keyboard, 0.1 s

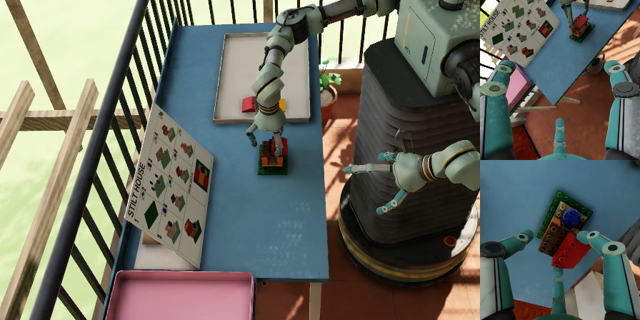R -12 1232 1124, 0 100 0, 100 0 -10, 75, tips 0 -54 147, 37 17 149, -37 18 148. L 233 1053 821, -68 64 36, 49 2 87, 142, tips 0 82 147, 71 -41 147, -71 -41 147. Base. Camera 1332, -7 76 65, 100 9 0

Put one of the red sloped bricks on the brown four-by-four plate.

R> f1 x15
